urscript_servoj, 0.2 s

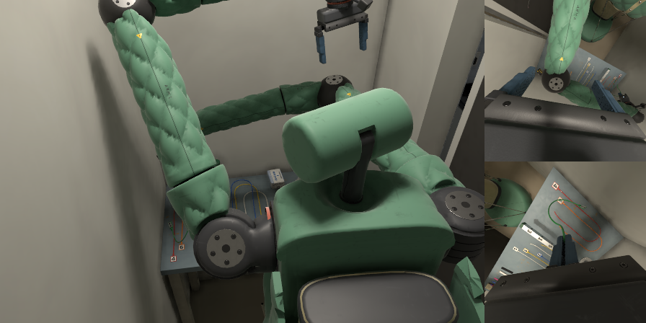R joints 94 -11 -100 85 -79 74 -53, 581 409 274, -11 9 -99, 56 83 1, 3. L joints 141 23 -101 105 -36 82 -87, 528 -89 738, -10 -14 -98, -28 95 -11, 110. Torso joints 767. Camera -442 203 1188, 77 0 -64, -5 -100 -6
servoj([1.6435, -0.1859, -1.7377, 1.4749, -1.3805, 1.2969, -0.9188]) # right
rq_move(248) # right
servoj([2.4544, 0.3992, -1.7554, 1.8396, -0.6265, 1.4353, -1.5157]) # left
rq_move(0) # left
set_torso([0.767])

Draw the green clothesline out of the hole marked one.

servoj([1.6063, -0.2011, -1.7828, 1.4564, -1.4387, 1.2676, -1.0319]) # right
rq_move(255) # right
servoj([2.4546, 0.3995, -1.7552, 1.8393, -0.6260, 1.4362, -1.5160]) # left
